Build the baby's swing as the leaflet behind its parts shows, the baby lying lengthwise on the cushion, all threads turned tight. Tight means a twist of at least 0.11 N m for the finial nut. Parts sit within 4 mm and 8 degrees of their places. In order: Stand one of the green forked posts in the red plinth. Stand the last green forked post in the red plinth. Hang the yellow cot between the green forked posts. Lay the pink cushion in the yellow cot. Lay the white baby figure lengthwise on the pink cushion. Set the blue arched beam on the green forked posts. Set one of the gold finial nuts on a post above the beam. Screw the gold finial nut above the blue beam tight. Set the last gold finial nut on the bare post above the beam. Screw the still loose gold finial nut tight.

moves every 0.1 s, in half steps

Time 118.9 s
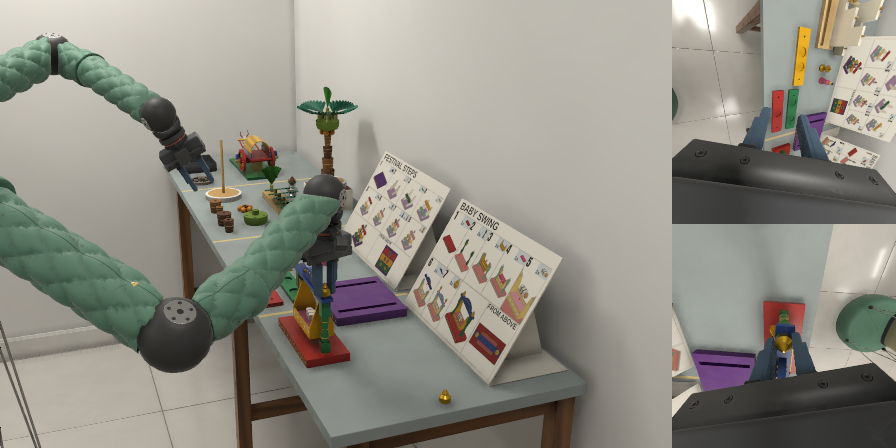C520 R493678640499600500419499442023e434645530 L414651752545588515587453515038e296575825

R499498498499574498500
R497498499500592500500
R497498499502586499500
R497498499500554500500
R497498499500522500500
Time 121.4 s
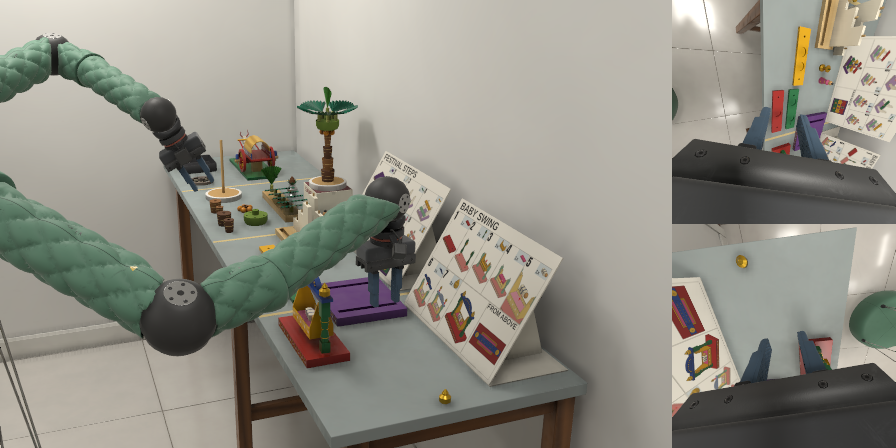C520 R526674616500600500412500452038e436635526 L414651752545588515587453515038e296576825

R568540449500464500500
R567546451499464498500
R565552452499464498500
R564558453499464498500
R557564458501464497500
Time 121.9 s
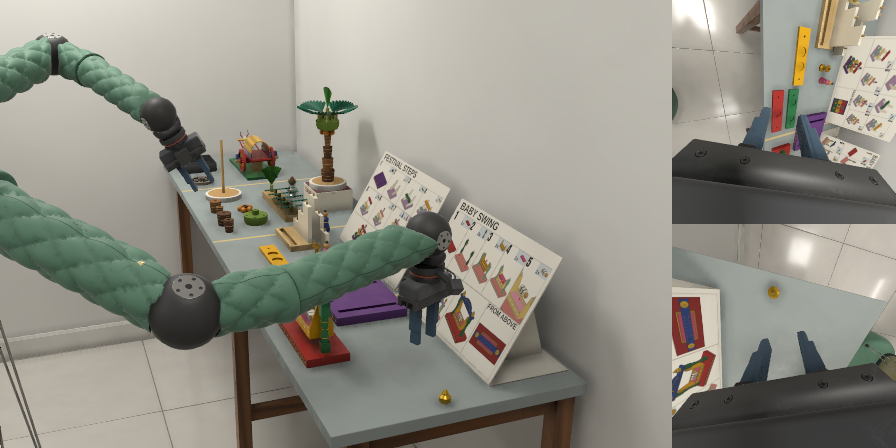C520 R544688603499600500433499426038e438635530 L414651752545588515587453515038e296575825

R552572461501464497500
R545576466499466498500
R537574473499472498500
R519556487499482498500
R504536494
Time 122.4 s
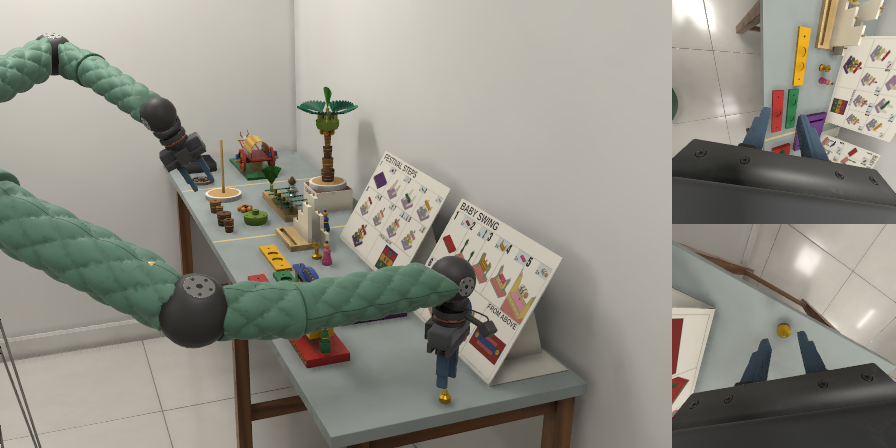C520 R553706596499600500452500412038e440638538 L414651752545588515587453515038e296575825

R498514501
hold
hold
hold
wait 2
R496496501
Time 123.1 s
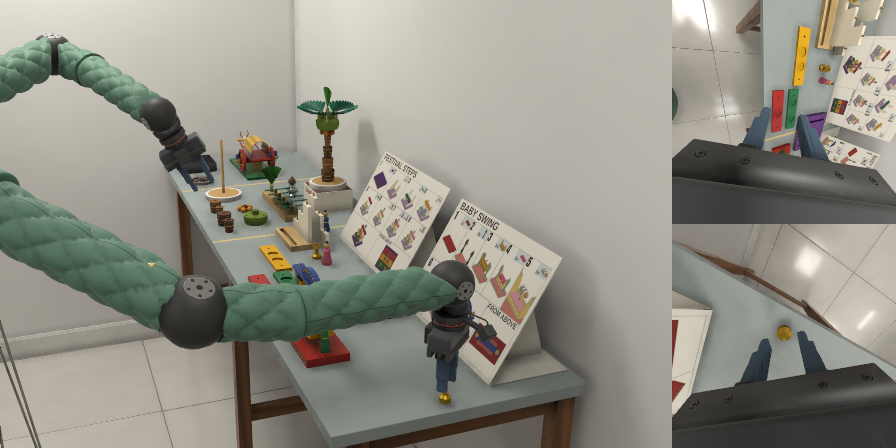C520 R553708596500600500452500412038e440639539 L414651752545588515587453515038e296575825

hold
hold
R496502500
R496512500
R496524500
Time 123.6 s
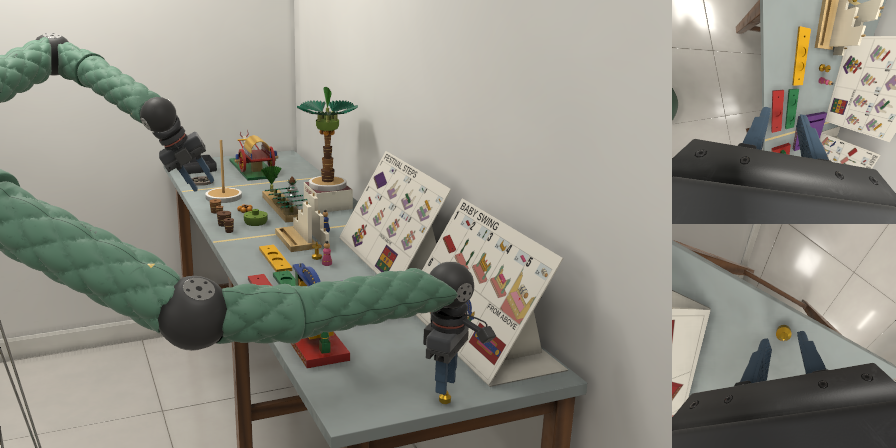C520 R553709596500600500452500412038e440639539 L414651752545588515587453515038e296575825

R496528501
R498526501
R497520499
R496510500
hold
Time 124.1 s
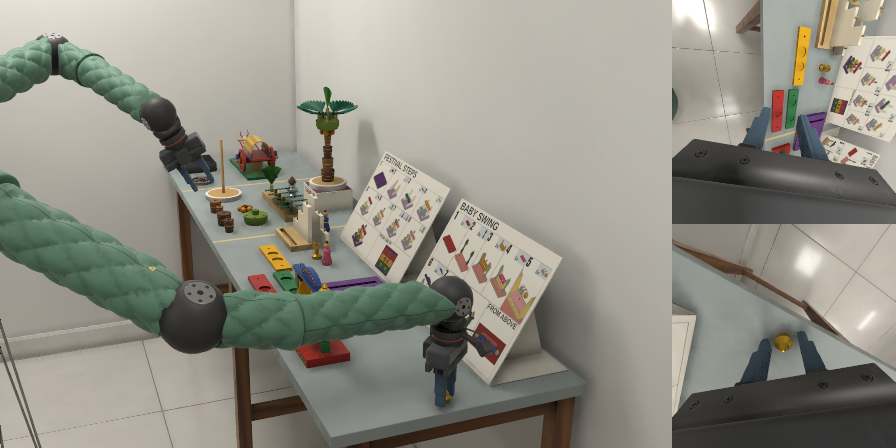C520 R553716596500600500452500412038e439642540 L414651752545588515587453515038e296575825

hold
R498496501500500500462
hold
hold
hold
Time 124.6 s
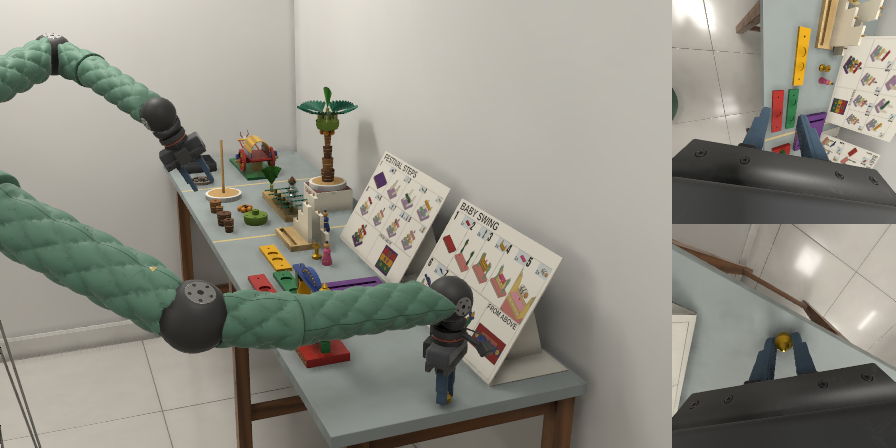C520 R553716596500600500452500412023e440642541 L414651752545588515587453515038e296575825

hold
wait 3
R497478499
R496456500
R490428508500494500500
R481412518500486500500
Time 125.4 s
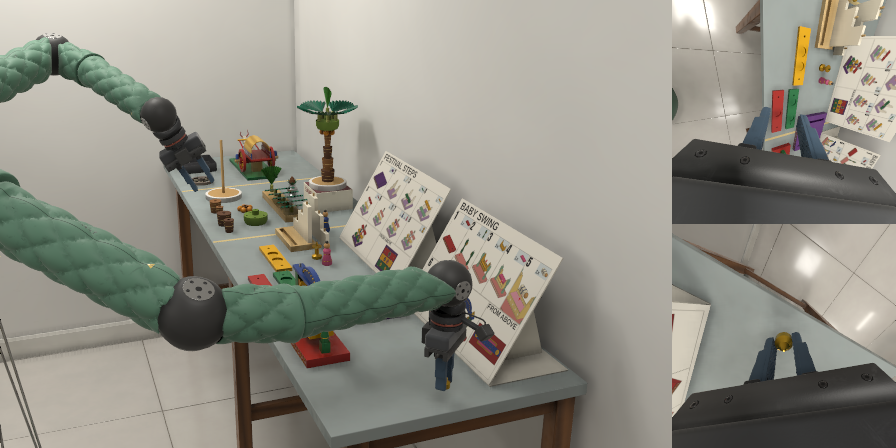C520 R552706597500600500455500411023e440639538 L414651752545588515587453515038e296575825

R468412533500476500500
R454422549500468500500
R445430559500462500500
R441434565501460502500
R439440565501460502500
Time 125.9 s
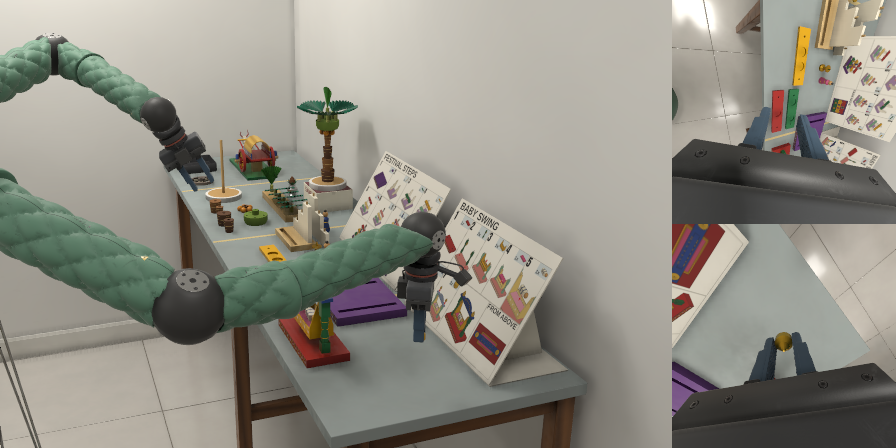C520 R541688610500600500482500402023e440633532 L414651752545588515587453515038e296576825

R437446566500462500500
R434450569500462500500
R434454569501462502500
R435458571501462502500
R433462572501460502500
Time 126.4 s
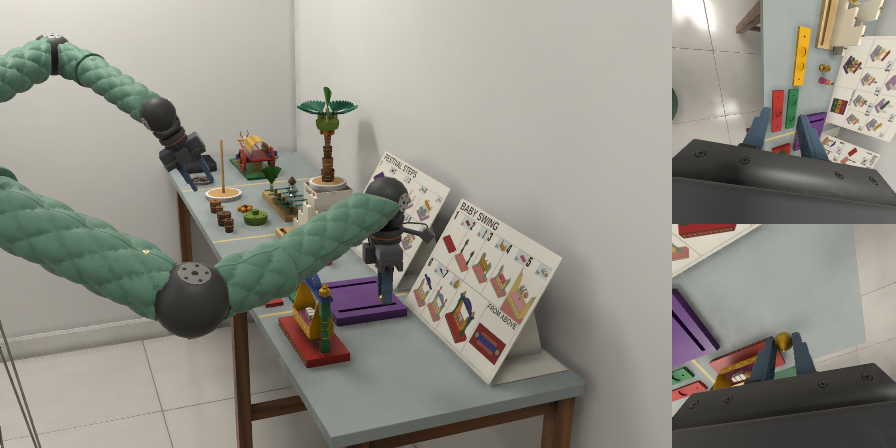C520 R523675630500600500520500402023e441631532 L414651752545588515587453515038e296575825

R432466575500460500500
R431468573500462500500
R433472572500462500500
R435474571501462502500
R431476573501460502500
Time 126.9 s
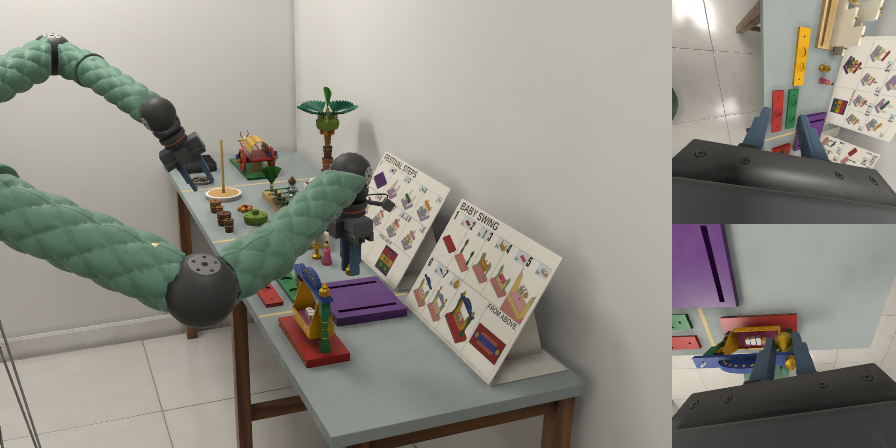C520 R507669648500600500550500414023e443630539 L414651752545588515587453515038e296575825

R429478573500460500500
R430482575500462500500
R432484575501462502500
R428488576501462502500
R431494573500462500500
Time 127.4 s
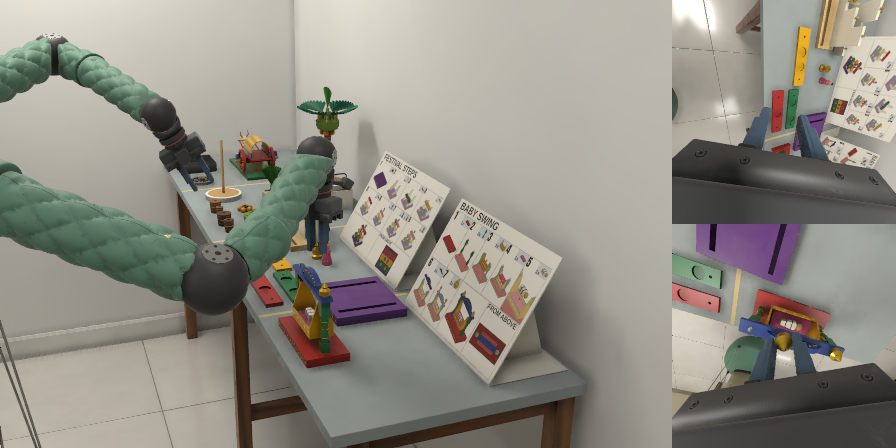C520 R487665670500600499580500440023e446630550 L413651752545588515587453515038e296575825

R435510567500466500500
R447526554500472500500
R469534531503482501500
R488528509
R499516496500500500500
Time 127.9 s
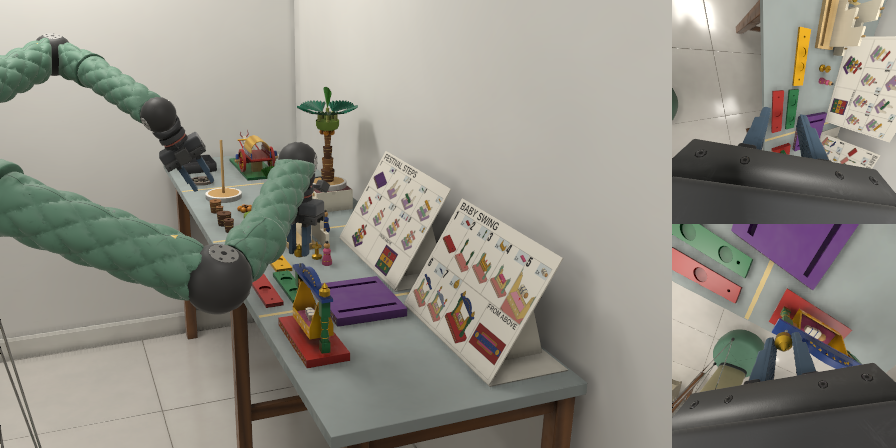C520 R478672680500600500589500455023e447633558 L414651752545588515587453515038e296575825

hold
hold
hold
hold
hold
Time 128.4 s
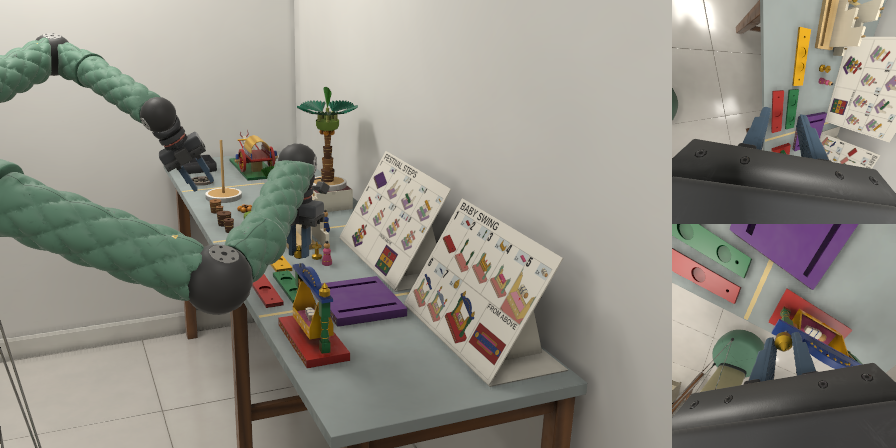C520 R478672680500600499589500455023e447634559 L413651752545588515587453515038e296575825

R500498494
hold
R500498494
hold
hold
hold
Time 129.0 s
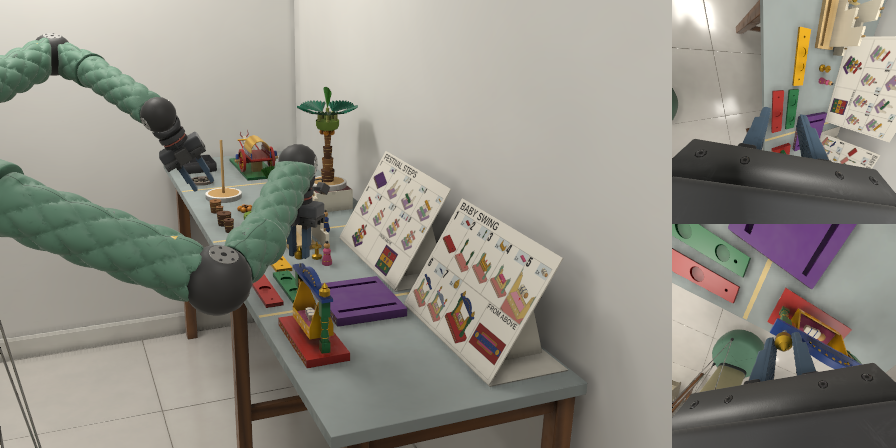C520 R478672679500600499589500455023e447634558 L413651752545588515587453515038e296575825

R499502498
R499506496502500499500e495516510
R499508496
R499508496502498499500
R500502496500484500500
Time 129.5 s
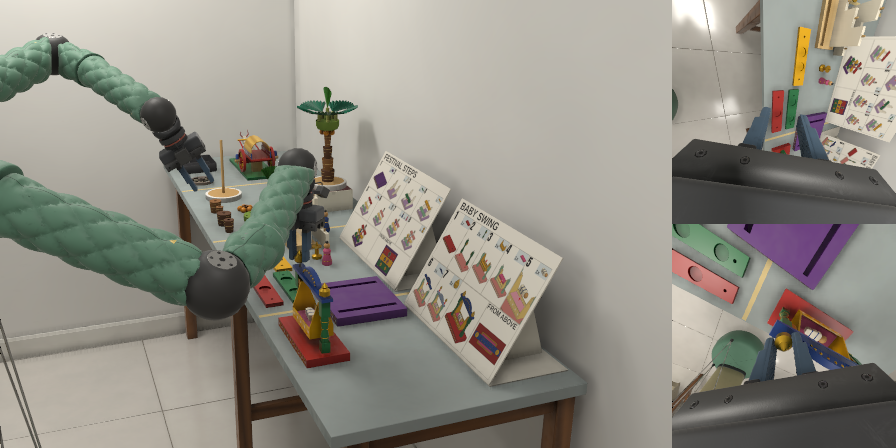C520 R478675679500600500590500456023e446636558 L413651752545588515587453515038e296575825

R499498496500466500500
R499496498500438500500
R499498498500414500500
R501498497500400500500
R499496498502398499500
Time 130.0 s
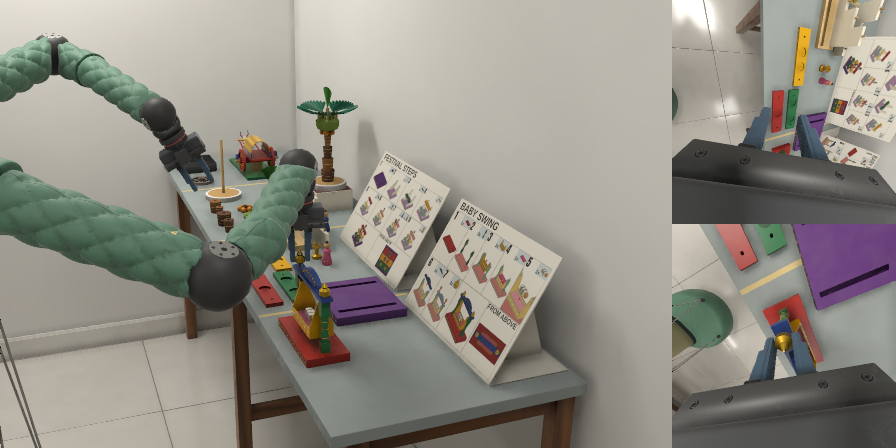C520 R479675679500600500597500524023e447631557 L413651752545588515587453515038e296575825

R499496498502402499500
R499498496500406500500
R499496498500424500500
R499496498500450500500
R499504496500476500500
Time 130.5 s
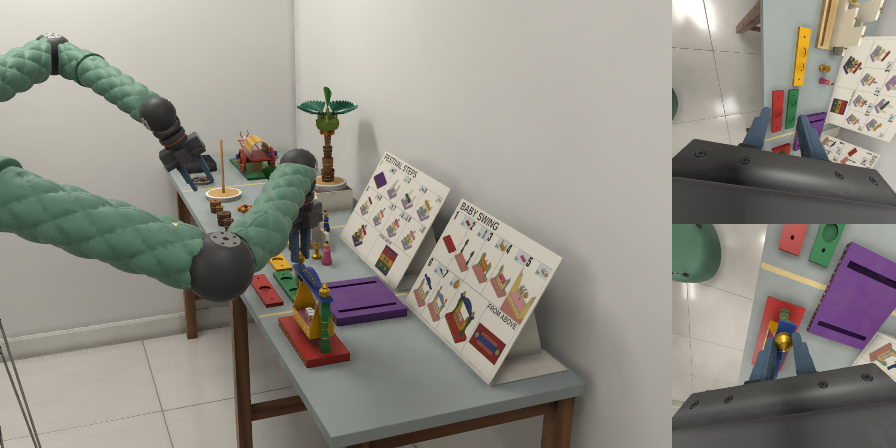C520 R479675679500600500562500579023e448627556 L413651752545588515587453515038e296575825

R499508496500492500500
R499508496
R497508499500504500500
R497504499500518500500
R499500498500536500500
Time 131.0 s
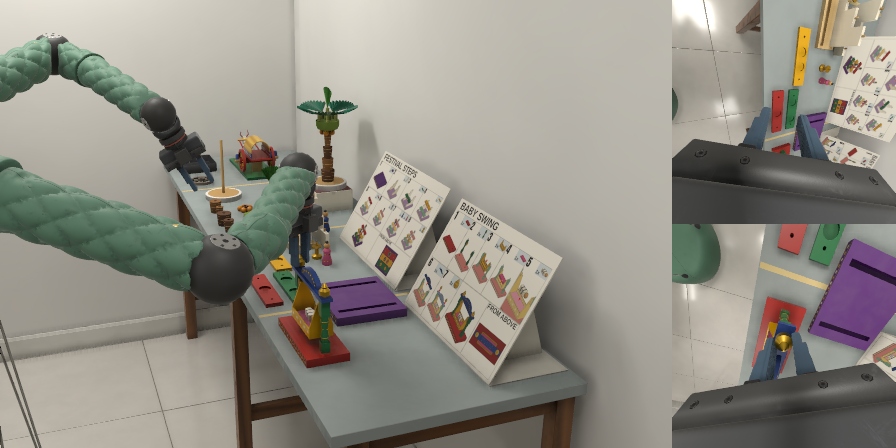C520 R479677679500600500567500574023e448628556 L413651752545588515587453515038e296575825

R499500496500566500500
R497500497500594500500
R497500497500608500500
R497500497500610500500
R497500497500608500500
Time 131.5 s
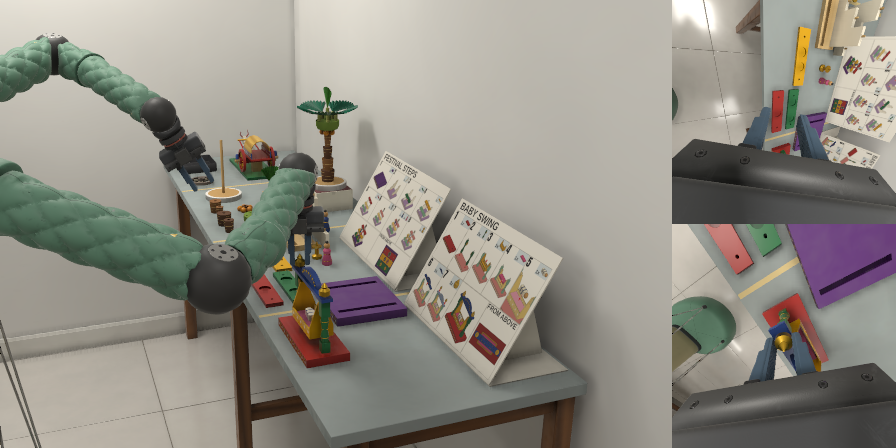C520 R478677679500600500600500497023e447633557 L413651752545588515587453515038e296575825

R497500497500612500500
R497500499500610500500
R497500499500610500500
R497500499501610502500e490538519
R499500496501612502500
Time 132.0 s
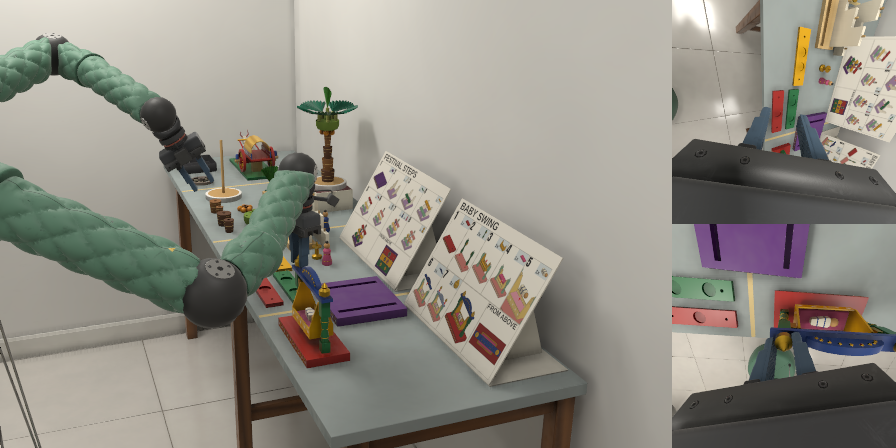C520 R478677679500600500551500414023e445640558 L413651752545588515587453515038e296575825

R499500498500610500500
R497500499500608500500
R497500499500610500500
R499500498500610500500
R499500498500608500500
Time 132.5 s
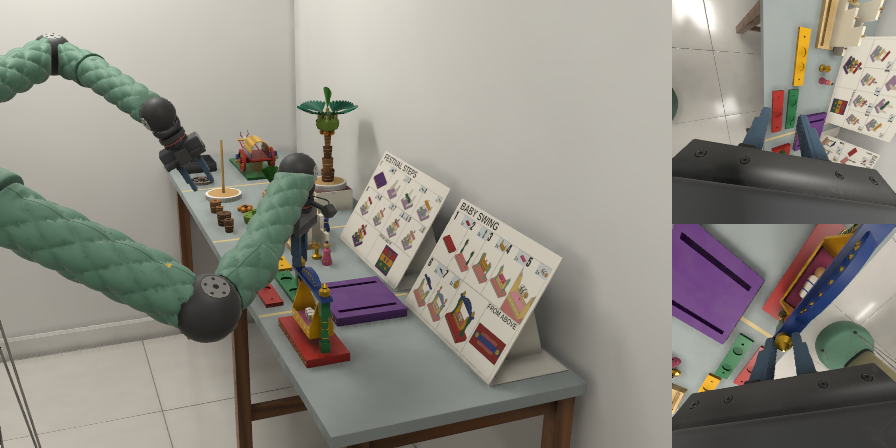C520 R478677680500600500456501410023e442648561 L413651752545588515587453515038e296575825

R497500497500608500500e483544528
R497500499500610500500
R499500498501604502500
R499500498501582502500e499504513
R499500496500552500500e508486504
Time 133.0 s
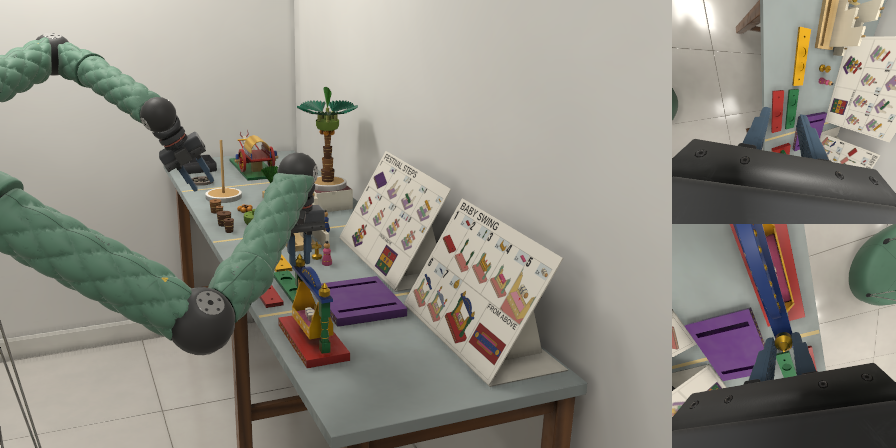C520 R478677680500600500403500475023e438656564 L413651752545588515587453515038e296575825

R499500496500526500500
hold
hold
R499500496500500500510
R499500496500498500508
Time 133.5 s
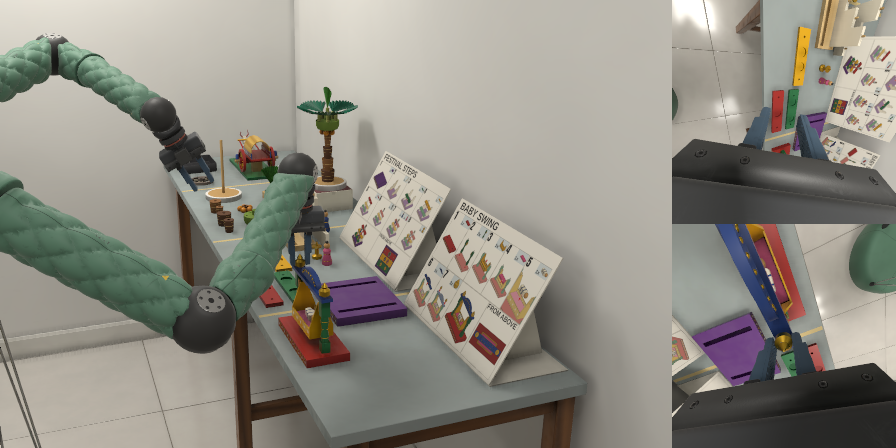C520 R478677679500600500402500482028e439655563 L413651752545588515587453515038e296575825

hold
R497498499
R497496499500498500500
R497496499500484500500
R499496498500462500500e518464496
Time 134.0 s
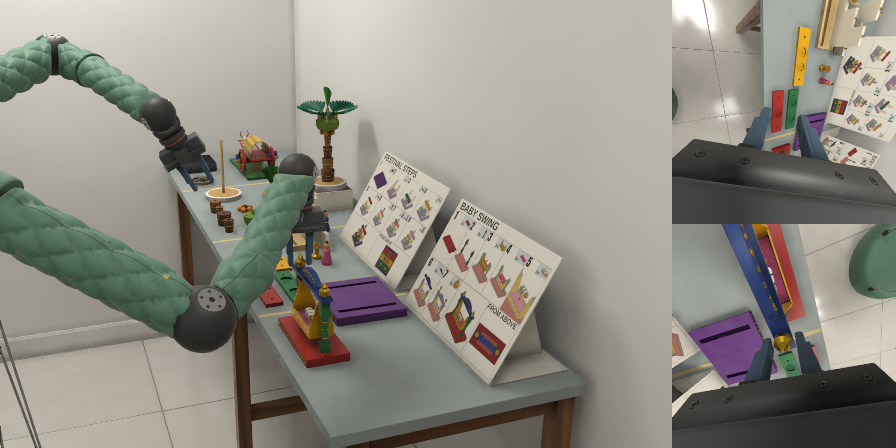C520 R478678680500600500404500473031e439654563 L413651752545588515587453515038e296575825

R499496496500434500500e526444488
R500494494500410500500
R499496496500398500500
R499496498502394499500
R499496496500390500500
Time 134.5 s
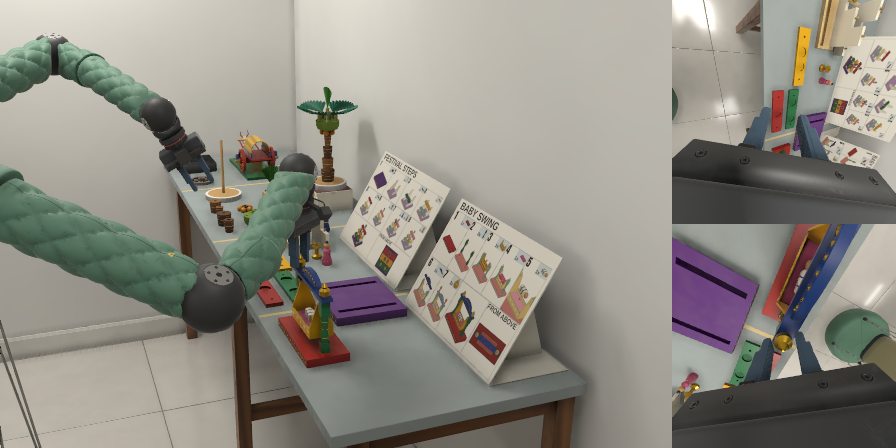C520 R478677679500600500457500410031e444643559 L413651752545588515587453515038e296575825

R499496496500390500500
R499496498500390500500
R499498498500392500500
R499498496500392500500
R499496496500390500500
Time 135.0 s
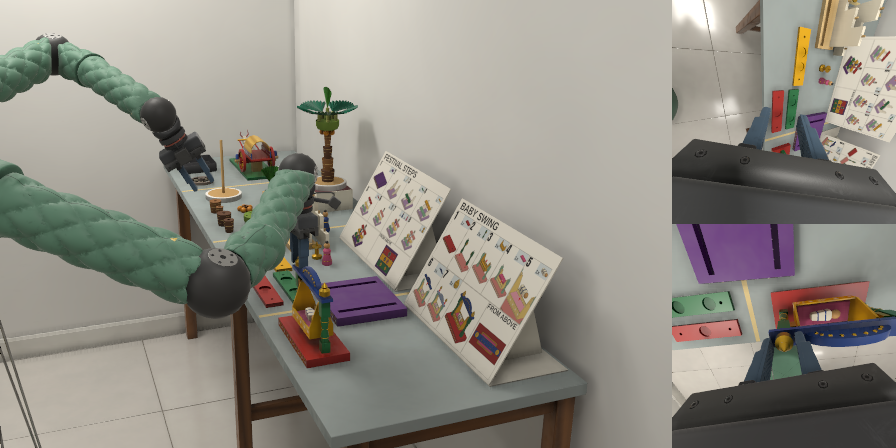C520 R478677679500600500553500415031e446635557 L413651752545588515587453515038e296575825

R499496498502392499500
R499498498500390500500
R499496498500390500500
R497496499500390500500
R499496496500390500500
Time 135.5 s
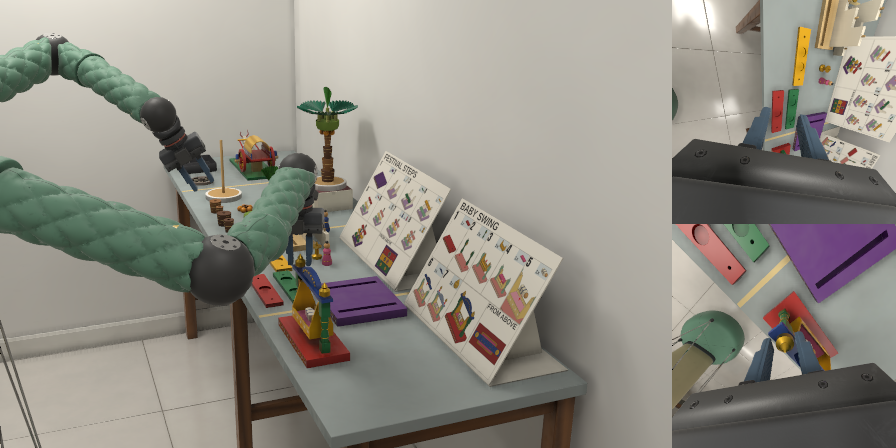C520 R478677679500600500600500499031e448628556 L413651752545588515587453515038e296575825

R499496496500390500500
R499498496500390500500
R499498498500390500500
R499498498500390500500
R499496496501392502500
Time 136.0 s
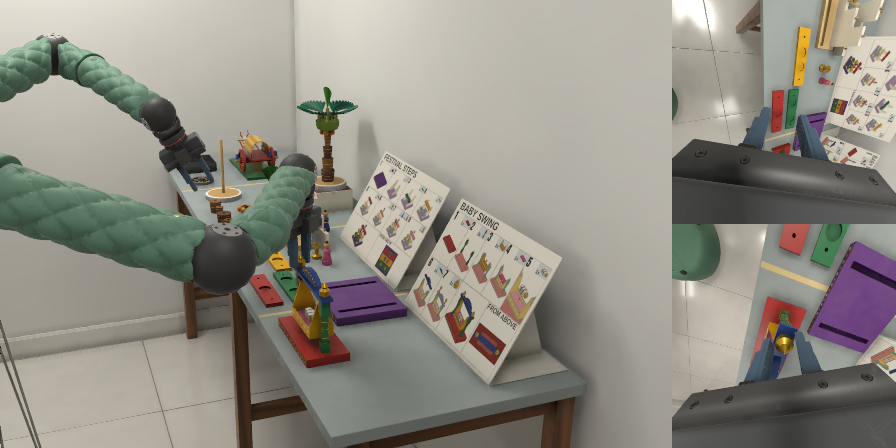C520 R478677679500600500554500584031e449623556 L413651752545588515587453515038e296575825

R499496496500390500500
R499498496500390500500
R497498499500392500500
R499496498500390500500
R499496498500390500500
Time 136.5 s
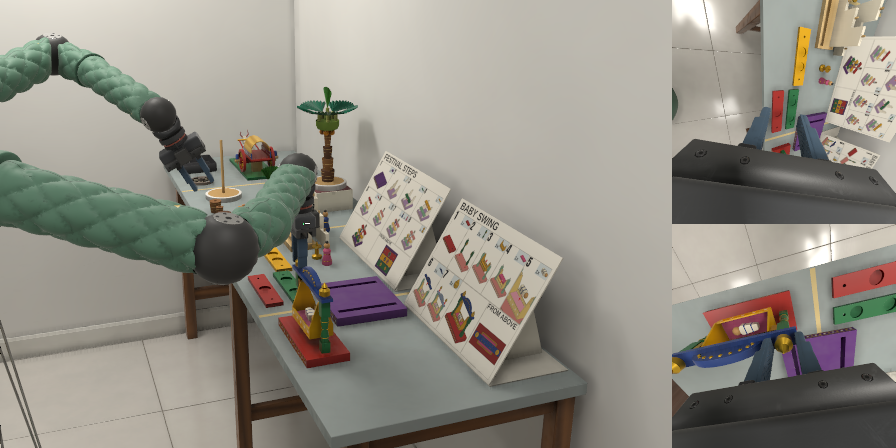C520 R478677679500600500458500591031e450618555 L413651752545588515587453515038e296575825

R499496496500396500500
R499498496500416500500
R499496498500442500500
R499496498500470500500
hold
